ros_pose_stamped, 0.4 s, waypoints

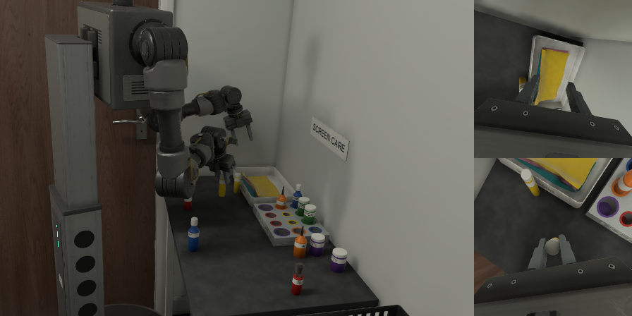R 419 -31 124, 38 19 -91, 46 -89 0, 24. L 621 154 199, 33 -10 -94, 89 -29 35, 55. Base. Camera -414 -1382 797, 51 78 -34, 85 -52 7
right_pose: {position: {x: 0.4192, y: -0.0307, z: 0.1243}, orientation: {x: -0.949, y: -0.230, z: -0.210, w: 0.050}}
right_gripper: {position: 0.0242}
left_pose: {position: {x: 0.6206, y: 0.1540, z: 0.1989}, orientation: {x: 0.795, y: 0.581, z: 0.105, w: 0.141}}
left_gripper: {position: 0.0551}
base: {forward: 0.0000, left: 0.0000, turn_left: 0.000}

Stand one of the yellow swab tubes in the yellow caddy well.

right_pose: {position: {x: 0.5018, y: -0.1649, z: 0.1265}, orientation: {x: -0.975, y: -0.064, z: -0.212, w: 0.011}}
right_gripper: {position: 0.0206}
left_pose: {position: {x: 0.6207, y: 0.1536, z: 0.1990}, orientation: {x: 0.795, y: 0.581, z: 0.105, w: 0.141}}
